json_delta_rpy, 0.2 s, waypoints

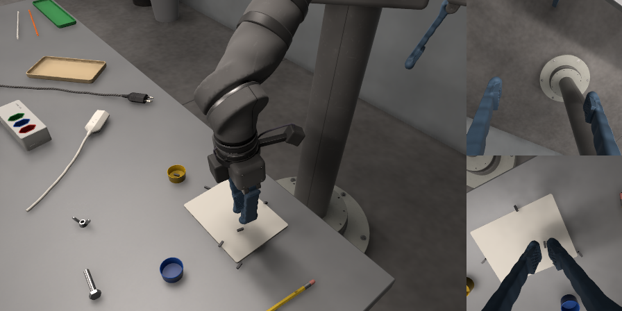R 637 -208 62, -6 9 -99, 84 55 0, 10. L 415 130 248, 0 0 -100, -39 -92 0, 124. Camera 1062 -161 596, -72 -11 -68, -16 99 0

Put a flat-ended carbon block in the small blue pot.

{"right": {"position": {"x": -1.0, "y": -0.2, "z": -22.0}}, "left": {"position": {"x": 0.1, "y": 0.0, "z": 0.0}}}
